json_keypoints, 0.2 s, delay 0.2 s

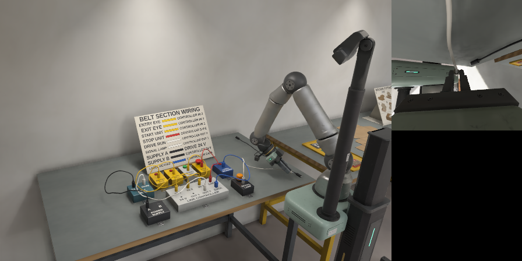R 287 23 54, -65 -44 -62, 57 -82 0, 12. Base. Camera -738 1179 882, 79 -47 -39, -50 -87 3
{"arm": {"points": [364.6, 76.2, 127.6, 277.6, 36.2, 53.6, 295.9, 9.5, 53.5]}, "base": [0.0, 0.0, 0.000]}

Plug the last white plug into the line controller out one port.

{"arm": {"points": [364.5, 78.0, 244.3, 280.7, 32.9, 170.6, 292.0, 16.4, 170.5]}, "base": [0.0, 0.2, 0.000]}
